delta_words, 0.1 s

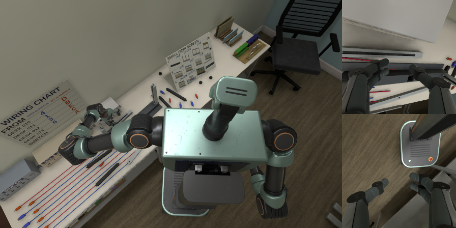R 391 1237 286, -4 100 -5, -100 -4 6, 45, tips 0 -31 145, 12 30 146, -12 30 146. L -368 1168 537, 21 95 23, 56 -31 76, 43, tips 0 30 146, 12 -29 147, -12 -29 147. Base. Camera 1271, 0 90 44, 100 0 0

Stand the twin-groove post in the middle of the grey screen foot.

R right 0 tipaway 0 open 1t500500500i500500500m500500500 L left 9 down 2 near 9 tipnear 1 ccw 9 tipright 4 close 1t500500500i500500500m500500500 B500500500
